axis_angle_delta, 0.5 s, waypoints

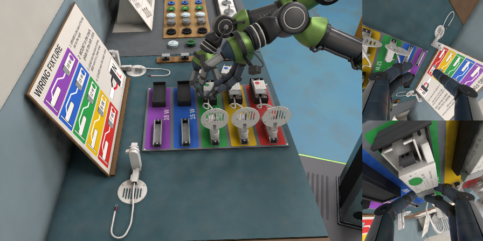R 541 135 51, -22 58 -79, -98 -11 19, 17, tips 0 -16 144, 12 26 146, -12 10 143. L 480 329 251, 51 20 -84, 62 59 52, 40, tips 0 29 145, 12 -28 146, -12 -28 146. Base. Camera 334 997 764, 24 -68 -69, -95 -30 -3

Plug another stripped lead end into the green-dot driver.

right position: -0.3 -0.1 -0.1; rotation: -0.94 0.26 0.20 0.5; gripper: 0.0; thumb: 0.0 2.5 -1.3; index: 0.0 -3.1 -1.0; middle: 0.0 -1.1 -0.5
left position: 0.2 0.1 -0.1; rotation: -0.33 0.94 -0.02 0.1; gripper: 4.0; thumb: 0.0 0.0 0.0; index: 0.0 0.0 0.0; middle: 0.0 0.0 0.0
base: 0.0 0.0 0.0
